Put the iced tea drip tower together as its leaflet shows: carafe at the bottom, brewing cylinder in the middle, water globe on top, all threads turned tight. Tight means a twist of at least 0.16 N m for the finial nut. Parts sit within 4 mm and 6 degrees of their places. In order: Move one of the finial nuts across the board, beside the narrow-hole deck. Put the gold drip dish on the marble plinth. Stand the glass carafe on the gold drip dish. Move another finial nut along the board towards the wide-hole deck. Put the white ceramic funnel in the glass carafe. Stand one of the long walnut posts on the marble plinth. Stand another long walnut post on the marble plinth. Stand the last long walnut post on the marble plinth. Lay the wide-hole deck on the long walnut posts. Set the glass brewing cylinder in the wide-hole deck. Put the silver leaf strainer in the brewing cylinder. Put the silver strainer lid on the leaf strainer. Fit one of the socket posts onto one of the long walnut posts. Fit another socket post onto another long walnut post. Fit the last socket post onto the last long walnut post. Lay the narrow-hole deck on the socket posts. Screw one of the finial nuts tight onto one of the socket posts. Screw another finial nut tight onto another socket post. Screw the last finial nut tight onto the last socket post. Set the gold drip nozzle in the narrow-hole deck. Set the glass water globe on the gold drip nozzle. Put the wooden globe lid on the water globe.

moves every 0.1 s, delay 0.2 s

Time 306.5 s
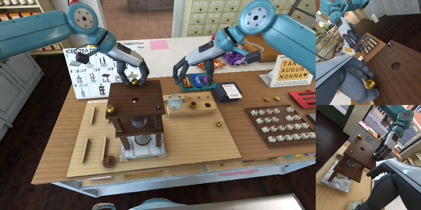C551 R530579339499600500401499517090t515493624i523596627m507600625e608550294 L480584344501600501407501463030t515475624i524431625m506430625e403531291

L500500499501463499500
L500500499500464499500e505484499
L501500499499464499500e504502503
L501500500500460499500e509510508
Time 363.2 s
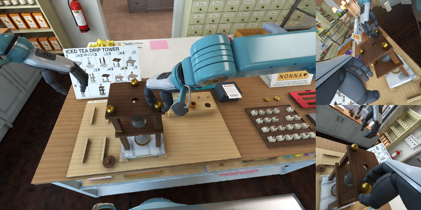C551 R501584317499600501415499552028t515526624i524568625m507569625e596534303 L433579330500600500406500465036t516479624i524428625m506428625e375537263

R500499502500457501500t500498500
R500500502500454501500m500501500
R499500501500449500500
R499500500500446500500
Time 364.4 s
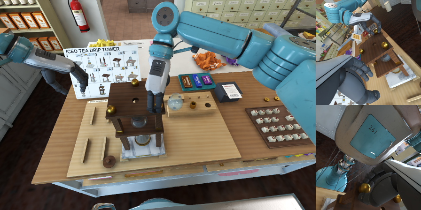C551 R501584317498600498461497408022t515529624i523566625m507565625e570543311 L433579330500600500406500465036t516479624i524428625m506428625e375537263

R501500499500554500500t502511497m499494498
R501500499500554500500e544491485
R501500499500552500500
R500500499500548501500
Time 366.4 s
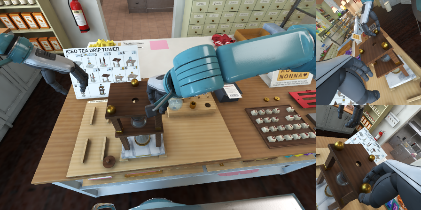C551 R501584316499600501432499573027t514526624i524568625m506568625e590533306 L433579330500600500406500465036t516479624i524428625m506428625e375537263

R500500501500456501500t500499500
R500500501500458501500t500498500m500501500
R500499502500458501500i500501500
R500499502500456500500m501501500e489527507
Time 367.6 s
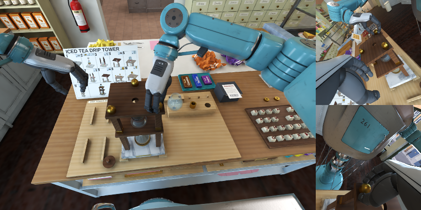C551 R501583317498600497464496407023t515528625i524567626m507566626e569544311 L433579330500600500406500465036t516479624i524428625m506428625e375537263

R502501500501532499500t501510497i499495499m499496498
R502500500501549499500t501509498i499496499
R501500499500554499500t502509498e550497487
R501500499500554500500t502510497i499495498m500496498
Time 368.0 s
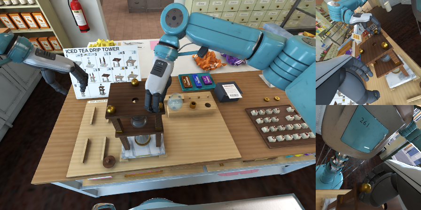C551 R501584317499600499434498425020t514530624i524565625m506565625e579544309 L433579330500600500406500465036t516479624i524428625m506428625e375537263

R501500499500554500500t502511497
R500500499500551501500i499494499m500495499
R500499499500547501500e519482490
R500499498500545501500
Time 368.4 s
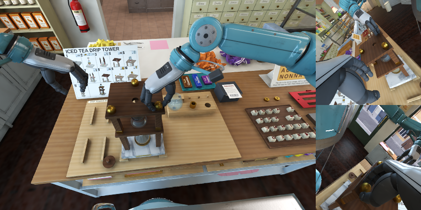C551 R501584317499600500400499493019t514531624i523565625m506564624e595540304 L433579330500600500406500465036t516479624i524428625m506428625e375537263

R500500498500544500500e502495499
R499500499500544500500
R499500500501547500500
R499500499501551500500
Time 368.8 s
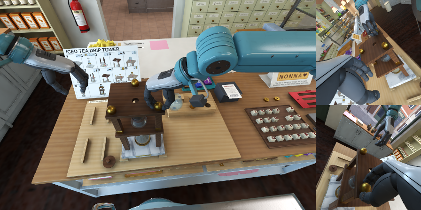C551 R501584317499600500417499555019t514531624i523565625m506564625e596537303 L433580330500600500406500465036t516479624i524428625m506428625e375537263

R499500500501554500500e453495518
R498500500501555500500
R499499500501543499500e451492511
R499499500501521499500
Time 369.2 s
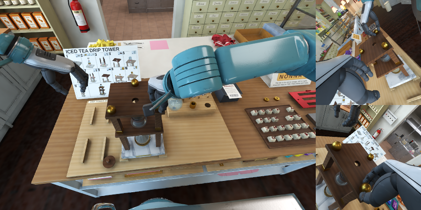C551 R501584317498600502479498598019t514531624i523565625m506564625e578535310 L433579330500600500406500465036t516479624i524428625m506428625e375537263

hold
hold
hold
Rt503510497m500496498
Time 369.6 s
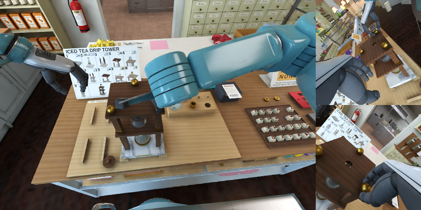C551 R501584317499600503498497600019t514530624i523565625m506564625e572534311 L433579330500600500406500465036t516479624i524428625m506428625e375537263

Rt501505499i500497499m500498499
Rt500501500i500500501m500500501
R500500500500488500500t500499500i500501500m500501500
R500500500499466500500t500499500i500502500m500502500
R501500500499451500500t500498499i500502499m500502499e551500486
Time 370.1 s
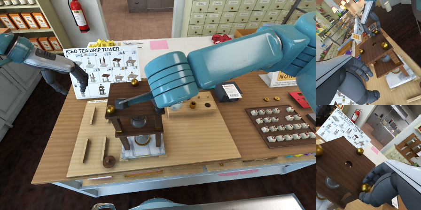C551 R501584317500600503491497600021t514529624i523566626m506565626e574534311 L433580330500600500406500465036t516479624i524428625m506428625e375537263

R502500500500447500500t500497500i500503500m500503500
R501500500500448501500t500497500i500503500m500504500
R500500500500451501500e528497486
R501500501500454501500t501498500
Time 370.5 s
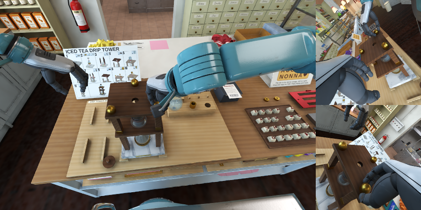C551 R501584317499600501426498568027t514526624i523569626m506568625e593535304 L433579330500600500406500465036t516479624i524428625m506428625e375537263

R501499502499457501500
R500500502499458501500t501498500
R499500502500456501500e488524507
R499500501500451500500
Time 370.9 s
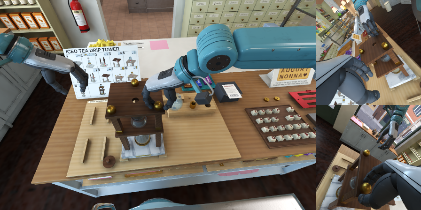C551 R501584317498600500401498517030t515525624i524570626m506570625e597535303 L433579330500600500406500465036t516479624i524428625m506428625e375537263

R500500500500447500500
R499500500500446500500
R499501500500446500500t500504501i500494500m501495500
R499500500500446500500
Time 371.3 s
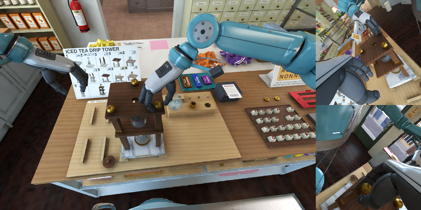C551 R501584317498600499415497447031t515524624i524570626m506570625e584544308 L433579330500600500406500465036t516479624i524428625m506428625e375537263

R499500500500457499500t500504500i500494500m500495500
R500500500501478499500t500501500i500499500m499500500
R501500500501505499500t500505499i500498499m500499499
R502501500501532499500t500509498i499496499m500497499e530498496
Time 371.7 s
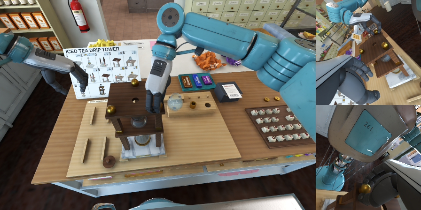C551 R501583317498600497467496406023t515527625i524565626m506565625e568544311 L433579330500600500406500465036t516479624i524428625m506428625e375537263

R502501500501548499500t500505498i500497499m500499499
R501500500500554500500t501504499m500499500
R501500500500555500500t502505499i499496499m500498499e547494485
R501500499500554500500t503507499i499495499m500497499
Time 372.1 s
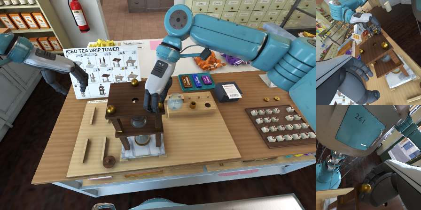C551 R501584317499600499420498440020t514529624i524564625m506565625e584545308 L433580330500600500406500465036t516479624i524428625m506428625e375537263

R500500499500551501500t503508498i499494498m500496498
R500499499500547501500t503509497i499493498m500495498
R500499499500544501500
R500500498500544500500
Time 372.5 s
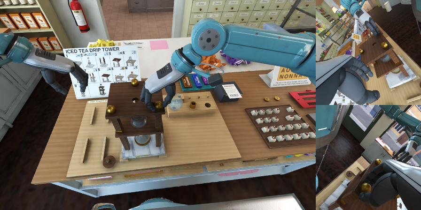C551 R501584317499600500400499502019t514530624i524564625m506564624e596539303 L433579330500600500406500465036t516479624i524428625m506428625e375537263

R500499499500545500500t503509498
R499499499501548500500
R499499499501551500500
R499499500501554500500
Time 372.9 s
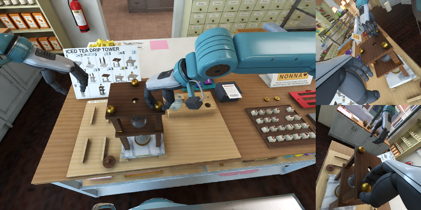C551 R501584317499600500422499563019t515530623i524564625m507564624e593536305 L433579330500600500406500465036t516479624i524428625m506428625e375537263

R498499500501555500500
R498499500502543500500t501505499i499497499m500498499e453491511
R499499500502521500500t500501500i500501500m500501500
R501499500501493499500t500499500e505488498
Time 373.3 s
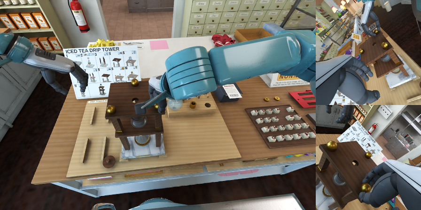C551 R501584317499600501487499599019t515530624i524564625m507564624e574535311 L433579330500600500406500465036t516479624i524428625m506428625e375537263

R501499500500467499500t501499500i500502500m500502500
R501500500500452500500t500498500i500502500m500502500
R501500500500447501500t500497500i500503500m500503500
R501499500500447501500e543502482
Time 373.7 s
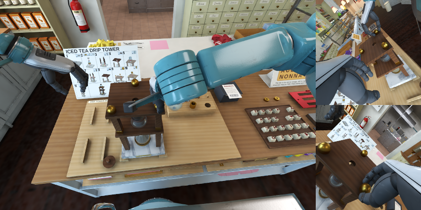C551 R501584317500600502466498594023t515528624i524566625m507566624e584533308 L433580330500600500406500465036t516479624i524428625m506428625e375537263

R501500501500451500500i500502500
R500500501500454501500t500498500m500501500
R500500502499456501500i500501500m500501501
R500499502499457501500
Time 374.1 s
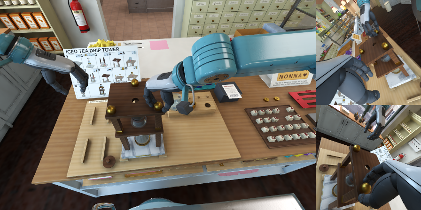C551 R501585317499600501411499546028t515526624i524569625m507568624e597534303 L433580330500600500406500465036t516479624i524428625m506428625e375537263

R499499502500454501500m500501500e485527508
R499500501500450500500m500501500
R500501500500447500500t501499500
R499500500500446500500i500499500
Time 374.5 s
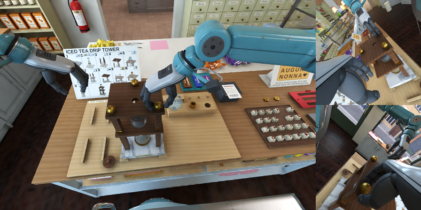C551 R501584317498600499402498482030t515524624i524570625m507570625e592542305 L433580330500600500406500465036t516479624i524428625m506428625e375537263

R499500500500445500500t500504500i500495500m500496500
R499500500500445500500t500504500
R499500500500459500500i500495500m500495500
R500500500501481499500t500503500m500496500
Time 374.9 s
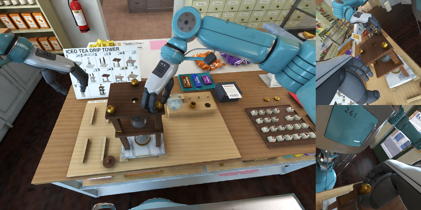C551 R501584317498600498444497417027t515526624i524567625m507568625e572546311 L433580330500600500406500465036t516479624i524428625m506428625e375537263

R501500500502508498500e508496499
R502500500501534499500t500501500m500500499
R502501500500550499500t501505499i499497499m500498499e549500490
R501501500500555500500t502510497i499494498m500496498
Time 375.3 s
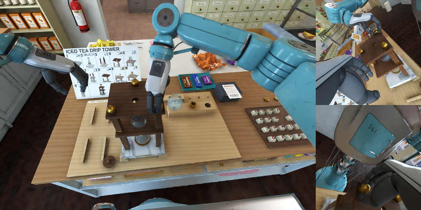C551 R501584317499600498448498415022t515528624i524564626m507565625e574545311 L433580330500600500406500465036t516479624i524428625m506428625e375537263

R500500500500554500500t502511497i499494498m499494498
R501499499500553501500t502511497i499493498m499494498e539488485
R501499499500551501500
R500499499500547501500
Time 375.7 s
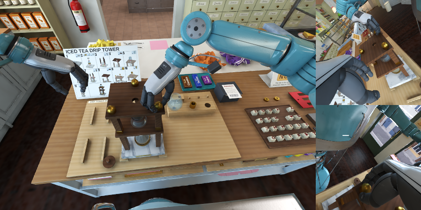C551 R501584317499600499405499468019t515530624i524564625m506564624e592543305 L433580330500600500406500465036t516479624i524428625m506428625e375537263

R500499499500544501500
R500500499500544500500e500497500
R500500499500545500500
R499499499501548500500
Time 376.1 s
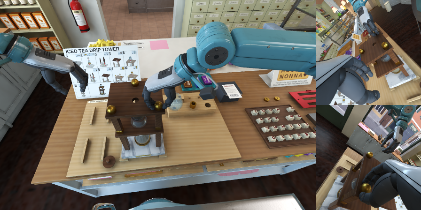C551 R501584317498600500406498535019t514530623i524564625m506564625e597538303 L433579330500600500406500465036t516479624i524428625m506428625e375537263

R499499499501552500500
R499499500501554500500
R499499500501555500500e444494516
R499499500501541500500e454490510
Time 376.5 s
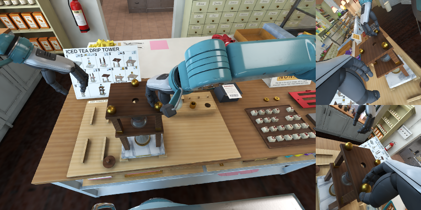C551 R501584317499600501462499592019t515530623i524564625m506564624e583538308 L433580330500600500406500465036t516479624i524428625m506428625e375537263

R499499500502519500500
R500499500501505500500
Rt503508498m500496499
R500499500500500499500t502506499i499495499m500497500
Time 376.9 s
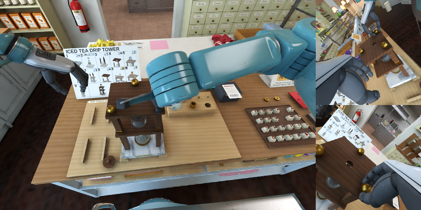C551 R501584317499600503498497600019t514530624i524563625m506563624e572536311 L433579330500600500406500465036t516479624i524428625m506428625e375537263

hold
Rt501503499i499497499m500499499
R500499499500499500500t500501500i500500499m500500499e502494500
R500500499500485500500t500499500i500501500m500501500e516491497
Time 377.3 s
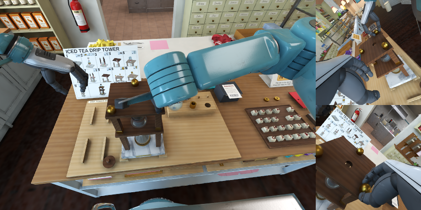C551 R501584317500600503498497600020t515529624i524564625m506563625e572536311 L433579330500600500406500465036t516479624i524428625m506428625e375537263

R501500500500465500500t500499500i500502500m500502500
R502500500499452500500t500498500i500502500m500502500
R502500500499448501500t500497500i500503500m500503500e550502482
R500499500500449501500t500498500m500503500
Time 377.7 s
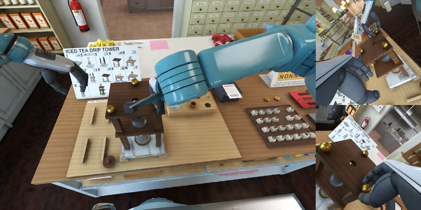C551 R501584317500600502465498594023t515527624i524566625m506565625e585534308 L433579330500600500406500465036t516479624i524428625m506428625e375537263

R500500501500451501500i500502500
R500500501500453501500t500499500i500502500m500502500
R501500502499456501500t500498500
R500500502499457501500
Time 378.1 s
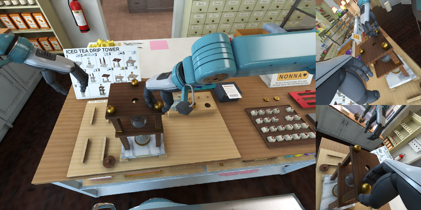C551 R501584317499600501411499546028t515525624i524569625m506569625e597535303 L433580330500600500406500465036t516479624i524428625m506428625e375537263

R499500502500455501500e487518507
R499500501500452500500
R499500500501449498500m501501500
R499499500502448497500
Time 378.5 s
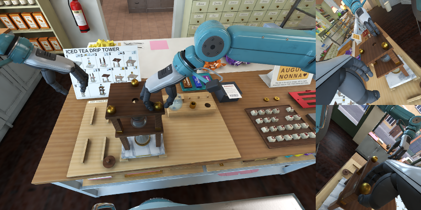C551 R501584317498600500402498482031t515524624i524570625m506570625e592541305 L433580330500600500406500465036t516479624i524428625m506428625e375537263

R499499499502462497500
R499499499501483498500
R501500500
hold
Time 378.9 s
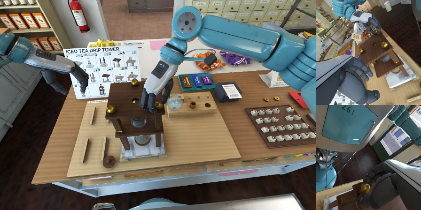C551 R501584317501600501430501428031t515524624i524570625m507570625e579543309 L433580330500600500406500465036t516479624i524428625m506428625e375537263

hold
hold
hold
R500502500
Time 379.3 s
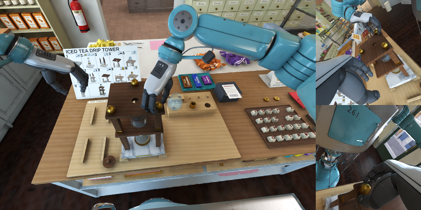C551 R501584317501600501431502428031t515524624i524570625m507571625e579543310 L433580330500600500406500465036t516479624i524428625m506428625e375537263

R500503500
R500503500
R500500500i499501500
hold
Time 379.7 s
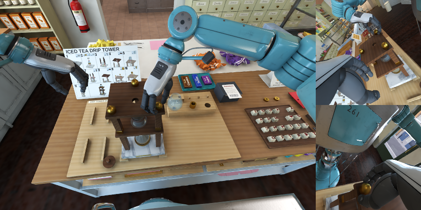C551 R501584317502600501431502428031t515524624i524570625m507570625e579543310 L433580330500600500406500465036t516479624i524428625m506428625e375537263

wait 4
R500499501498501502500
R500498501497501503500t500502500i501498500m500498500
R500498501t500507500i501492500m500492500
R500499500499500501500t500508500i500491500m500491500
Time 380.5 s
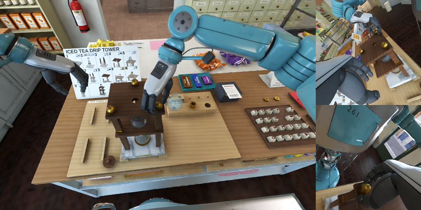C551 R501584317499600499430499428031t515524624i524570625m507570625e580544309 L433580330500600500406500465036t516479624i524428625m506428625e375537263

Rt501505499i499498499m499498499
Rt502511497i499497499m499497498
Rt502519493i499493497m499493496
Rt502519494
